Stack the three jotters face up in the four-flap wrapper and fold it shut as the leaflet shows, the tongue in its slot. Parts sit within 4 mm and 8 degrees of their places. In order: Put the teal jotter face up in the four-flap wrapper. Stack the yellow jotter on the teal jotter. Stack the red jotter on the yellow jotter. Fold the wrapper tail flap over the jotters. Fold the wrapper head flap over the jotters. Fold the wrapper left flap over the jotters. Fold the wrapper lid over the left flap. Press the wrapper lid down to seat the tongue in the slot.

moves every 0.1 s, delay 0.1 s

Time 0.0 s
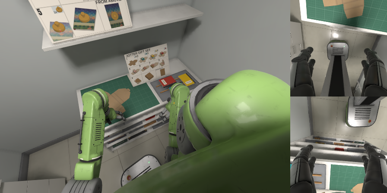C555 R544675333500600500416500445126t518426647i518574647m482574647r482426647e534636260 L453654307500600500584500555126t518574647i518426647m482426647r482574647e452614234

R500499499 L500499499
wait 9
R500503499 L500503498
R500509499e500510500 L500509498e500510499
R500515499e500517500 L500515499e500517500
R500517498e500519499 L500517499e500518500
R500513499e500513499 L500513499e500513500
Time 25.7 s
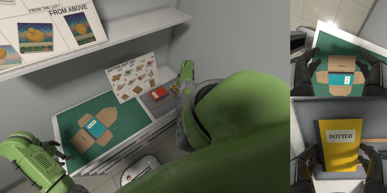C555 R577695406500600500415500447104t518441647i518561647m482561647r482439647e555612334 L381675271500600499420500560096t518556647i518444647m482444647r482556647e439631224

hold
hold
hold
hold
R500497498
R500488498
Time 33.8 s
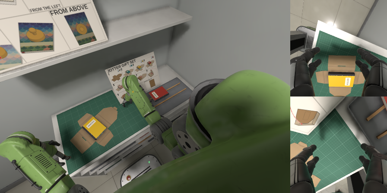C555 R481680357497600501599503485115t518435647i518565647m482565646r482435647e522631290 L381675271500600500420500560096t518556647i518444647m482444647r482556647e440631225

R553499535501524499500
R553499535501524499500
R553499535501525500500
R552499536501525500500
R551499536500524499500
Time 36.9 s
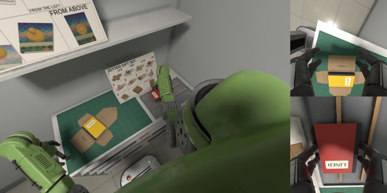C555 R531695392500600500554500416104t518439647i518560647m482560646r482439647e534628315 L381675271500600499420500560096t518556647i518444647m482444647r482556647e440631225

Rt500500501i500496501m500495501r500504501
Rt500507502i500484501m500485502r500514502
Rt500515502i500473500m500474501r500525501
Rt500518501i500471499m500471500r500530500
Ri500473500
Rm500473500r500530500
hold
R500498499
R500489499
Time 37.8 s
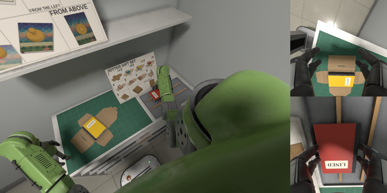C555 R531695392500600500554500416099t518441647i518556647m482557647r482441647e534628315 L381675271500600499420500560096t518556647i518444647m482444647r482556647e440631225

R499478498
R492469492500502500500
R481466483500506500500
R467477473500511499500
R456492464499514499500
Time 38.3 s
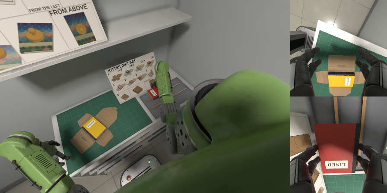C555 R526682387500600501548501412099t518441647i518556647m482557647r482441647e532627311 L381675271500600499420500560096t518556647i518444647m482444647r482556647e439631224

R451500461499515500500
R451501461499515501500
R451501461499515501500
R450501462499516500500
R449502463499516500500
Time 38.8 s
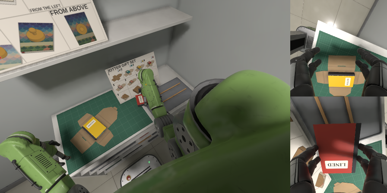C555 R500682367501600501521501402099t518441647i518556647m482557647r482441647e526633296 L381675271500600499420500560096t518556647i518444647m482444647r482556647e440631225

R449502463499515501500
R448501464499515501500
R448501466500515501500
R447501467500515501500
R446501468499515501500
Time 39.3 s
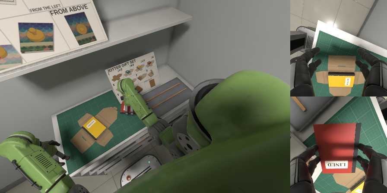C555 R471683349501600501492501400099t518441647i518556647m482557647r482441647e520636290 L381675271500600499420500560096t518556647i518444647m482444647r482556647e440631225

R446500469499515501500
R446500469500514501500
R445501470500514501500
R445501471500514501500
R445500472500514501500
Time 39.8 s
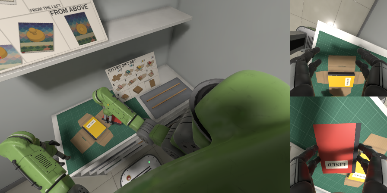C555 R442684333501600500466501406099t518441647i518556647m482557647r482441647e506635290 L381675271500600499420500560096t518556647i518444647m482444647r482556647e440631225

R445500472500514501500
R446500473500514502500
R451500476500513502500
R464502482500509502500
R478503488500506502500
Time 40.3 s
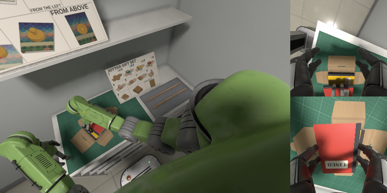C555 R414685319501600500443501418099t518441647i518556647m482557647r482441647e486626290 L381675271500600500420500560096t518556647i518444647m482444647r482556647e440631225

R490503494
hold
R501499499
hold
hold
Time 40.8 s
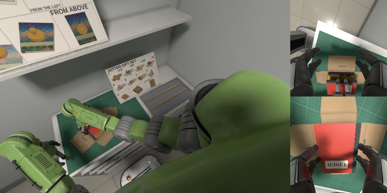C555 R409686317500600500440500420099t518441647i518556647m482557647r482441647e482624289 L381675271500600500420500560096t518556647i518444647m482444647r482556647e440631225

hold
hold
R502499500
R503500501
hold
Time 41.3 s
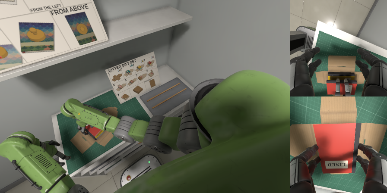C555 R409686317500600500440500420099t518441647i518556647m482557647r482441647e482624289 L381675271500600500420500560096t518556647i518444647m482444647r482556647e440631225

R502499500
hold
hold
R501507499500501499500
R501515498501501499500
R501515498
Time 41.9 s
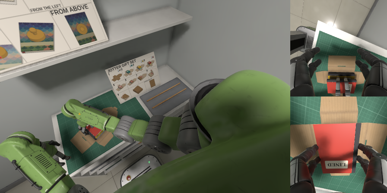C555 R409689317501600500440501420099t518441647i518556647m482557647r482441647e482624289 L381675271500600500420500560096t518556647i518444647m482444647r482556647e440631225

R501510499
R501505499
hold
hold
hold
Rt500508501i500486501m500486501r500515501
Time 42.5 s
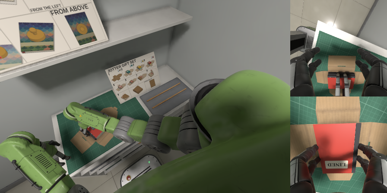C555 R409693317501600501440501420102t518440647i518558647m482558647r482440647e481624289 L381675271500600500420500560096t518556647i518444647m482444647r482556647e440631225

Rt500501500i500500501m500500501r500500501
Rt500499500i500501500m500501500r500499500
R502499500t500498500i500501500m500501500r500499500
Rt500498500i500501500m500501500r500498500
Rt500498500i500502500m500502500r500498500
Rt500495500i500507500m500507500r500494500
Rr500496500
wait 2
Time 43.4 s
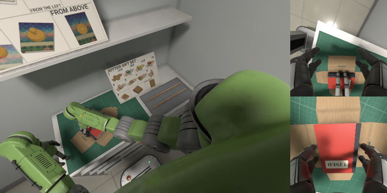C555 R409693317501600501440501420116t518433647i518566647m482566647r482434647e481624289 L381675271500600500420500560096t518556647i518444647m482444647r482556647e440631225

R501496500
R501490500
R502487499
R502488499
R501490500
hold
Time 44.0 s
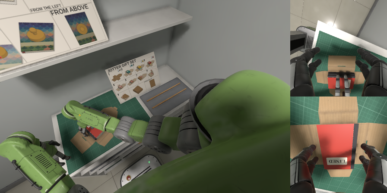C555 R409689317500600501440501420117t518433647i518566647m482566647r482434647e482624289 L381675271500600500420500560096t518556647i518444647m482444647r482556647e440631225

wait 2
Ri500501500m500501500r500499500
Rt500498500i500503500m500503500r500497500
Rt500495500i500505500m500505500r500495500
Rt500494500i500506500m500506500r500494500
Ri500505500
Rm500502500r500498500
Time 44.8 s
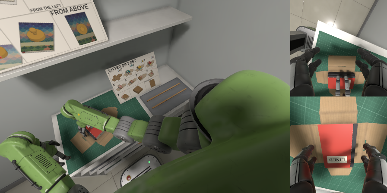C555 R409688317501600501440501420126t518427647i518574647m482573647r482427647e481624289 L381675271500600500420500560096t518556647i518444647m482444647r482556647e440631225

hold
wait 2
R511495500499500500500t500505500i500494500m500495500r500506500 L507501507501502500500
R522492501t500511500i500488500m500489500r500511500 L514503516501504500500
R537496502498500499500t500510499m500489499r500511499 L521505526500506500500
R549500502497500498500t500508499i500490499m500490499r500511499 L526506533500507500500
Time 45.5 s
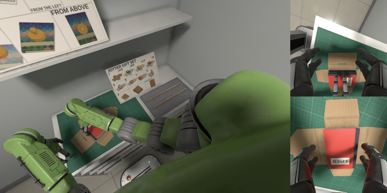C555 R415686317501600500440500420114t518435647i518565647m482565647r482435647e486626289 L385676276500600500422500563096t518556647i518444647m482444647r482556647e441631226

R556502503496500498500t500506500i500490500m500489500r500512500 L528507535500507500500
R557502503496500498500t500505500i500489499m500488500r500513500 L529507536500508500500
R556502502496500498500t500506500i500489500m500487500r500513500 L529508537501508500500
R555503502496500498500t500507500i500489498m500488497r500512495 L528508536501508500500
R555503502496500497500t500508500i500488494m500490494r500505499 L528508536501508500500
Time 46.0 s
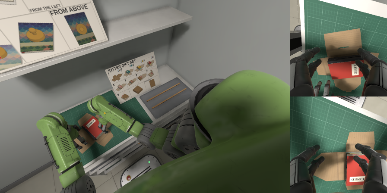C555 R444686318502600493440496420088t518445647i518549647m482547646r482454646e506637285 L400681296500600499432501574096t518556647i518444647m482444647r482556647e441633232

R556502503496500497500t500508500i500494497r500505495 L528508536501508500500
R555502503496500497500t500509497i500496496 L527507535501507500500
R552503502496500497500t500509493 L526507533501507500500
R541502501t500502500i500493497m500494498r500506498 L520505525501506500500
R529502501498499498500t500501499i500500499m500500499r500500499 L513503516
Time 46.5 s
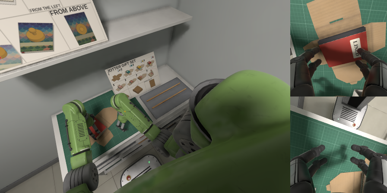C555 R470687320505599487439493421064t518458644i518539641m482539641r482461641e524639278 L413685314500600499443501582096t518556647i518444647m482444647r482556647e441633243

R515501500t500503500i500498500m500497500r500503500 L506501507501501499500
R505500499500500499500t500510497i500492499m500492499r500508499 L502500501501501499500
Rt500501497i500502500m500502500r500498500
hold
hold
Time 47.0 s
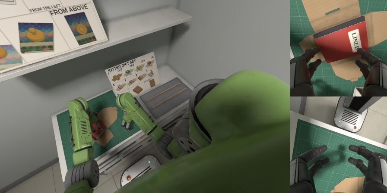C555 R478688320506599486440492421055t518463641i518534640m482535639r482466640e528639276 L416686318500600500446500584096t518556647i518444647m482444647r482556647e442632246

hold
L500500499 B500503500
B500513500
B501527500
B501540499
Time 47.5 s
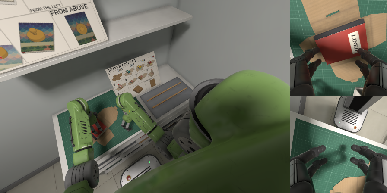C555 R477688319506599485440492421062t518461640i518538640m482539640r482462640e527639275 L415686317500600500445500584096t518556647i518444647m482444647r482556647e440632245

B501548499
B500553499
B501554499
B501550499
B501541500
